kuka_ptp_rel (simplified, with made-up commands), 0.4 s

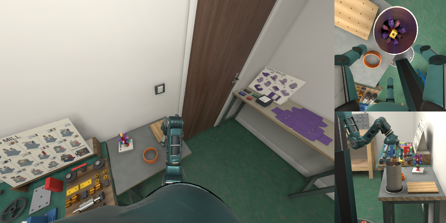R joints -17 18 114 16 -96 156, 473 142 220, 1 -6 -100, -69 -73 4, 120, tips 0 -68 153, 59 34 153, -59 34 153. Torso joints 835. Base. Head 20 47. Camera 105 27 880, 64 23 -73, 34 -94 0

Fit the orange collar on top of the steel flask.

PTP_REL {A1 -9.61, A2 -6.90, A3 -1.89, A4 -0.67, A5 8.76, A6 0.52}
GRIP(120.8)
